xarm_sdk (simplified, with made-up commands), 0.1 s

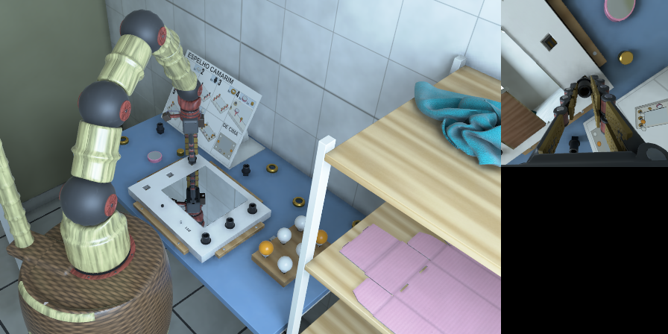R 635 56 78, 1 0 -100, 87 49 1, 23. Base. Camera -645 -665 1307, 70 27 -66, 40 -92 5
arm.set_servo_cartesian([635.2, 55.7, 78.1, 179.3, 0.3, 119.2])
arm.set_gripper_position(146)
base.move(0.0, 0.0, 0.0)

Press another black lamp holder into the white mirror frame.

arm.set_servo_cartesian([635.0, 56.2, 73.7, 179.3, 0.3, 119.2])
arm.set_gripper_position(97)
base.move(0.1, 0.0, 0.0)
